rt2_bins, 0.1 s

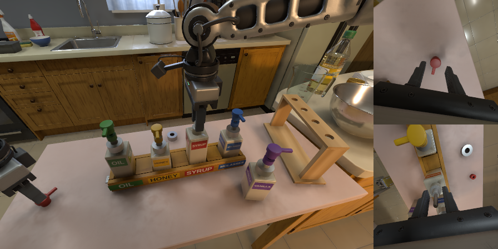R 418 -109 175, 0 0 -100, 100 -3 0, 30. L 379 309 56, 0 0 -100, 64 77 0, 44. Base. Camera 123 -18 425, 75 -16 -64, -21 -98 0

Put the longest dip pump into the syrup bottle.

0 128 128 128 128 128 128 186 128 128 128 128 128 128 153 128 128 128
